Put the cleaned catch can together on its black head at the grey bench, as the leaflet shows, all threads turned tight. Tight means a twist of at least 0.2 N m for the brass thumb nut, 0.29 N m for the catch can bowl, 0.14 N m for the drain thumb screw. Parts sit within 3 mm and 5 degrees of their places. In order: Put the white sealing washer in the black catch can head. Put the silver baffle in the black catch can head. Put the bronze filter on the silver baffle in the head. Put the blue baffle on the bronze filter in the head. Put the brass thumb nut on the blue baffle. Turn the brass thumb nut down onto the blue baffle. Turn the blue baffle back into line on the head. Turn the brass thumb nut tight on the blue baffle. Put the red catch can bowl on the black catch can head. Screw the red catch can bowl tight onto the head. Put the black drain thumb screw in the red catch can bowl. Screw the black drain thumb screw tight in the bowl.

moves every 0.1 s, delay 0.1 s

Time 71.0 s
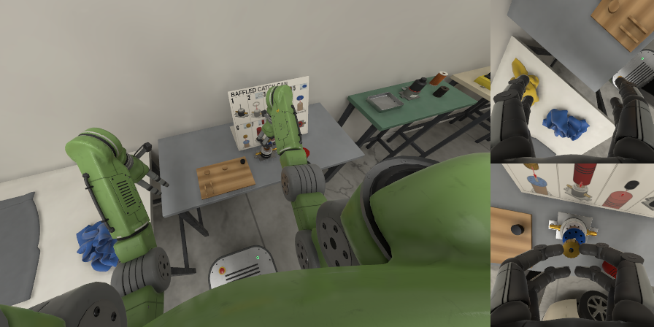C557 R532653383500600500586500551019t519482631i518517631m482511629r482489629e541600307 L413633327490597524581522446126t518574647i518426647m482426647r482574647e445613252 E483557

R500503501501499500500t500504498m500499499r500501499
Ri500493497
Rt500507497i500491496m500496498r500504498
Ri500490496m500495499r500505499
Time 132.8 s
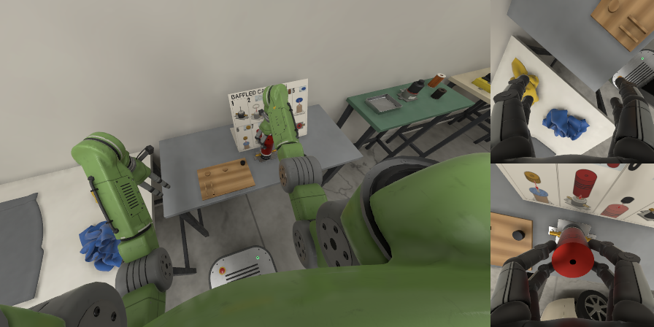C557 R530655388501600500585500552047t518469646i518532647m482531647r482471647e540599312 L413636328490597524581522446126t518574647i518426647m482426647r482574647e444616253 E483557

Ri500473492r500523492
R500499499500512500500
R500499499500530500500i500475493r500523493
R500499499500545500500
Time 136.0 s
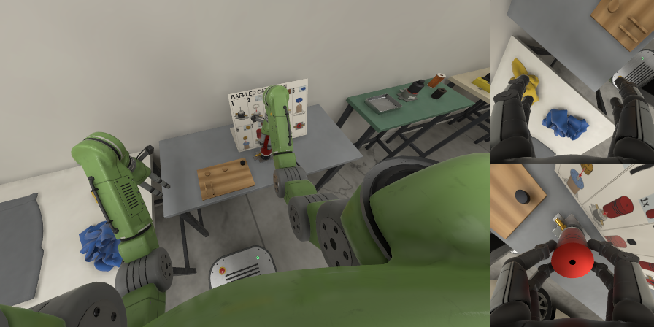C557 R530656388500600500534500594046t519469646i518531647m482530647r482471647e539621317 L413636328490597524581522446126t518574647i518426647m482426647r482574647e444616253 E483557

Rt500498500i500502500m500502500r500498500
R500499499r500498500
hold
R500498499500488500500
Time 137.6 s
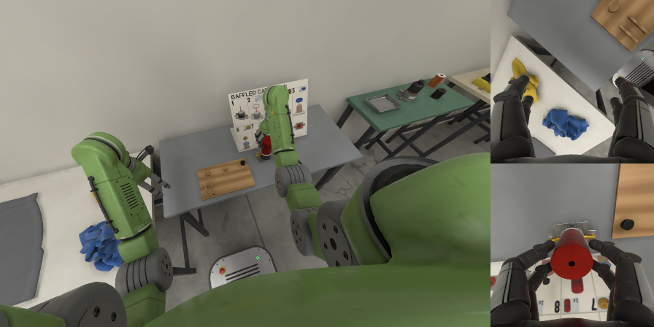C557 R530656388500600500407500464051t519466647i518534647m482534647r482466646e540615315 L413636328490597524581522446126t518574647i518426647m482426647r482574647e444616253 E483557

R500499499500439500500
R500499499500439500500
R501499499500439500500
R500499498500439500500
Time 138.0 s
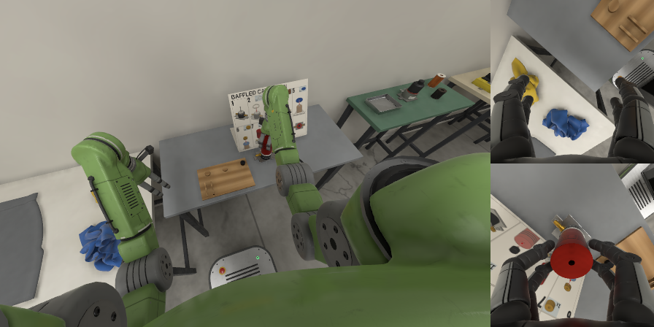C557 R530656388500600499469499405051t519466647i518534647m482534647r482466646e540611314 L413636328490597524581522446126t518574647i518426647m482426647r482574647e444616253 E483557

R500499499501439501500
R500500499500439501500
R501499499500440500500
R500499499501439500500
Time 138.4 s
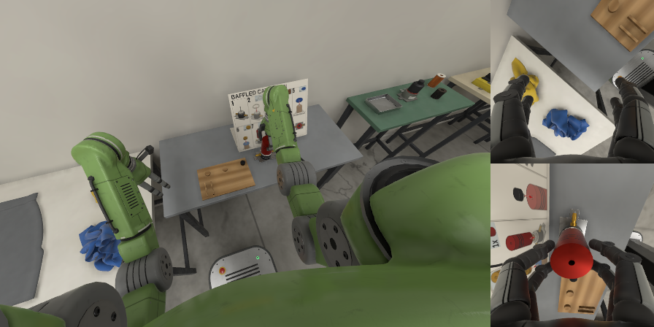C557 R530656388500600499556499417051t519466647i518534647m482534647r482466646e540608313 L413636328490597524581522446126t518574647i518426647m482426647r482574647e444616253 E483557

R500499498501439500500
R500499498500439500500
R500499499500440500500t500501500i500499500
R500499499500443500500t500505500i500495500m500495500r500505500
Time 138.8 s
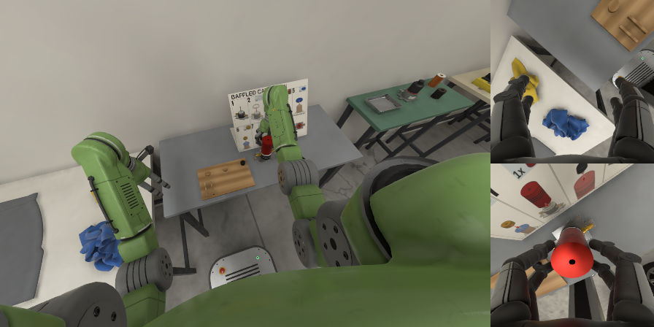C557 R530656388500600500600500492051t519466647i518534647m482534647r482466646e540604312 L413636328490597524581522446126t518574647i518426647m482426647r482574647e444616253 E483557

R501499499500450500500
R501499499500465500500t500506500i500499500m500495500r500505500
R500500499500484500500t499500500m500495500r500505500
Rt499505499i500493499m500494499r500506499
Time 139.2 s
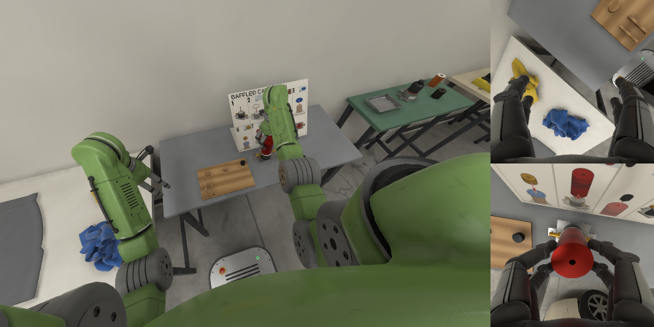C557 R530656388500600500586500551046t519470647i518532647m482530647r482470647e540601312 L413636328490597524581522446126t518574647i518426647m482426647r482574647e444616253 E483557

Rt500512497i500481495m500484496r500515496
Rt500519494i500473491m500475491r500524492
R500499499500512500500i500473491m500474491r500524492
R500499499500530500500m500475492
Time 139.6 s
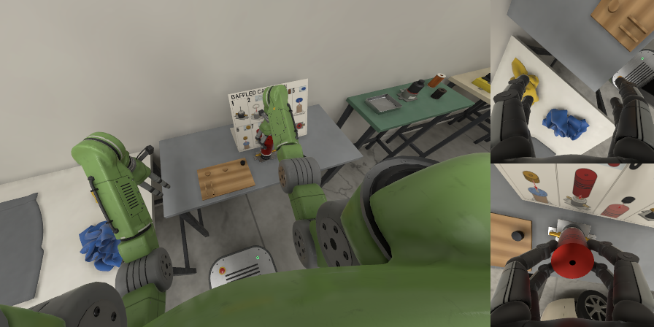C557 R530656388500600500586500551042t519472647i518530646m482529646r482472646e540600312 L413636328490597524581522446126t518574647i518426647m482426647r482574647e444616253 E483557

R500499498500546500500i500475492
R500499498500555500500
R500499499500559500500
R500499498501561500500
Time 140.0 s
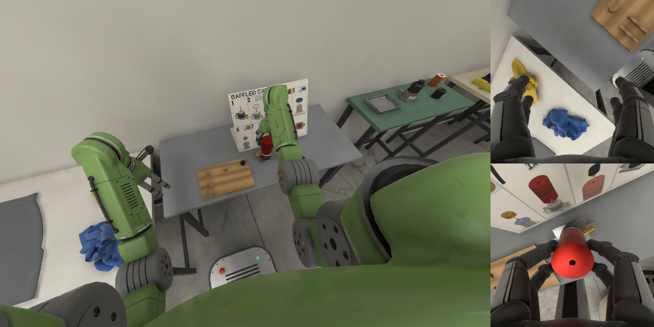C557 R530656388500600499599500484042t519472646i518529646m482528646r482472646e540603312 L413636328490597524581522446126t518574647i518426647m482426647r482574647e444616252 E483557

R501499498501561500500
R501499498500561500500
R501499498499561500500
R500499498500560500500
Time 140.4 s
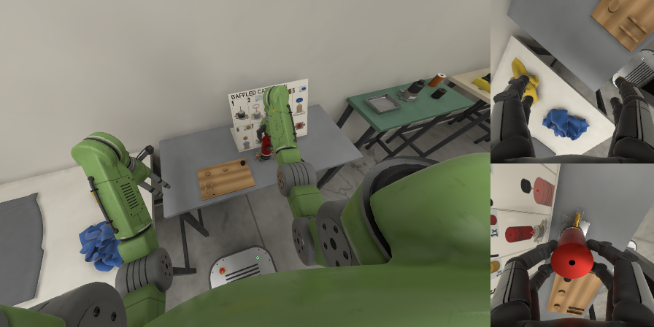C557 R530656388500600500549500413042t519471646i518529646m482528646r482472646e540608312 L413636327490597524581522446126t518574647i518426647m482426647r482574647e445616252 E483557

R500499498500561500500
R501499498500561500500
R501499498499561500500
R501499498499561500500
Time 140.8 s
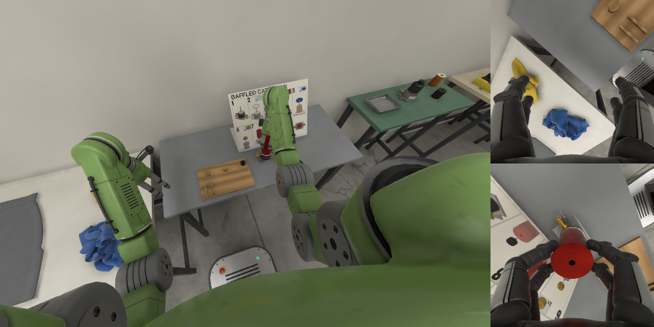C557 R530656388500600500463500407041t519471646i518529646m482528646r482472646e540612313 L413636327490597524581522446126t518574647i518426647m482426647r482574647e445616252 E483557

R500499498500561500500
R500499498500561500500
R500499497499561500500
R500499497499561500500
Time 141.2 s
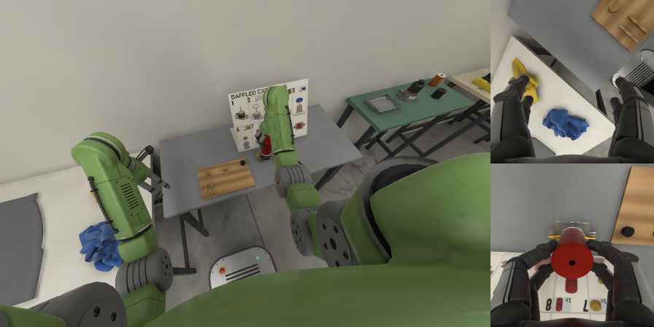C557 R530656388500600500404500472041t519471646i518529646m482528646r482472646e540615314 L413636327490597524581522446126t518574647i518426647m482426647r482574647e444616252 E483557

R500499497500561500500
R500499497500561500500e500504502
R500499497500561500500
R500499498500561500500e500500503
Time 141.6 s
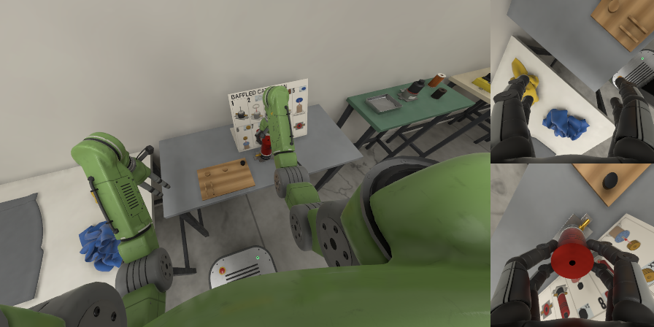C557 R530656388500600500418500557041t519472646i518529646m482528646r482472646e540618315 L413636327490597524581522446126t518574647i518426647m482426647r482574647e444616252 E483557

R500499498500560500500e499499502
R500499498500561501500e500499501
R499499498500557501500
R499499498500551500500i500477493m500477493r500523493
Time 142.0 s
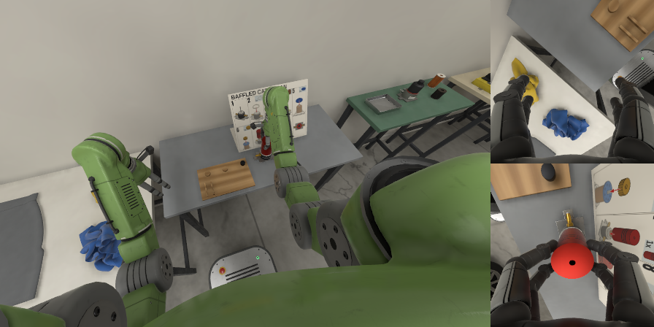C557 R530657388500600500493500600041t519472646i518529646m482528646r482472646e540619315 L413636327490597524581522446126t518574647i518426647m482426647r482574647e444617252 E483557

R499499498500535500500t500508498i500488497m500489497r500511497
R500499498500516500500t500499500i500500501m500500501r500500501
Ri500501500m500501500r500499500
Rt500498500i500501500m500501500r500498500
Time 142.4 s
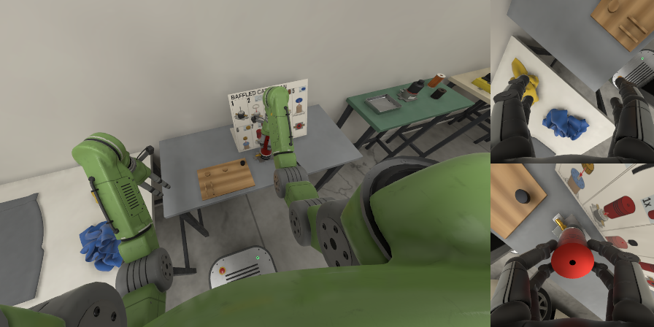C557 R530657388500600500534500594044t519470647i518531647m482530647r482471647e539620316 L413636328490597524581522446126t518574647i518426647m482426647r482574647e444617252 E483557

Rt500498500i500501500m500501500r500498500
Rt500497500i500502500m500502500r500497500
Ri500502500m500502500r500497500
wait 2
R500499499
R500499499500489500500t499499500m500501500r500499500
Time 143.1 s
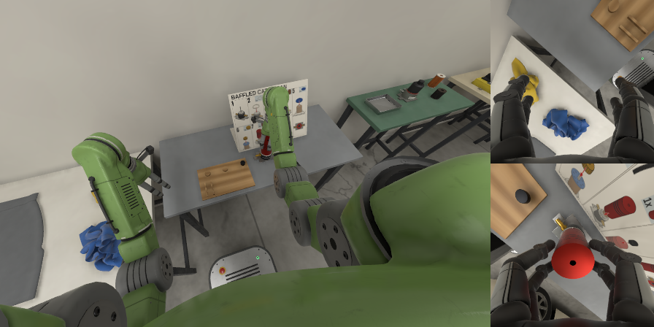C557 R530657388500600500534500594051t519467647i518534647m482533647r482467646e540620316 L413636328490597524581522446126t518574647i518426647m482426647r482574647e444617252 E483557

R500499499500472500500
R500499499500457500500
R500499498500449500500
R500499499500445500500
